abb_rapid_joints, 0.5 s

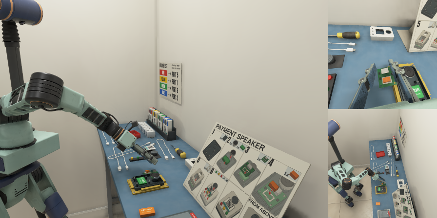R joints 28 70 66 130 -146 60 -100, 535 250 885, 69 28 -67, 61 -73 32, 42. Torso joints 367. Base. Camera 898 -672 1348, -30 93 -22, 95 31 0
MoveAbsJ [27.8,70.4,66.1,129.9,-145.5,60.0,-99.6], vmax, fine, tool0;
g_MoveTo 41.9;
Set_torso [367.0];
Set_base [0.0,0.0,0.0];

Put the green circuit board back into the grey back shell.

MoveAbsJ [27.1,71.4,64.8,129.7,-146.6,60.5,-99.1], vmax, fine, tool0;
